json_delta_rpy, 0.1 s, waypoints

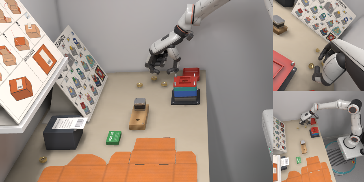R 570 -372 851, 2 0 -100, 100 -1 2, 14, tips 25 42 155, 24 92 156, 9 62 105, -14 57 94, -31 56 85. Base. Camera 423 1433 1677, 13 -89 -44, -99 -11 -9

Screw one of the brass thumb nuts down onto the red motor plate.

{"arm": {"position": {"x": 0.1, "y": 3.6, "z": -22.7}, "rotation": {"roll": 0.1, "pitch": -0.8, "yaw": -0.1}, "thumb": {"thumb_x": 0.3, "thumb_y": 0.7, "thumb_z": -1.0}, "index": {"index_x": -0.2, "index_y": 0.1, "index_z": 0.0}, "middle": {"middle_x": 0.1, "middle_y": 0.2, "middle_z": -0.5}, "ring": {"ring_x": -0.4, "ring_y": 0.2, "ring_z": 0.1}, "little": {"little_x": 0.9, "little_y": -0.6, "little_z": -0.4}}}
